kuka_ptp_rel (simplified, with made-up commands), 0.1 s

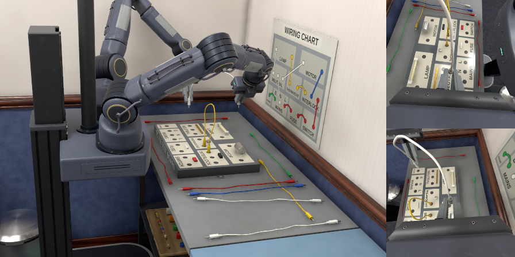R joints 18 49 45 85 -17 53 -67, 525 -8 235, -1 63 -77, 100 3 0, 11. L joints 41 23 30 117 6 46 -105, 381 185 176, 1 -58 -81, -100 -3 1, 10. Torso joints 534. Base. Camera -104 -1508 750, 27 89 -37, 96 -27 6

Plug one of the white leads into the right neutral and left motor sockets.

R: PTP_REL {A1 2.20, A2 2.28, A3 0.32, A4 2.27, A5 0.22, A6 -3.91, A7 -2.02}
R: GRIP(0.4)
L: PTP_REL {A1 -0.98, A2 3.48, A3 -0.87, A4 -1.05, A5 -0.87, A6 -1.69, A7 0.10}
L: GRIP(0.4)
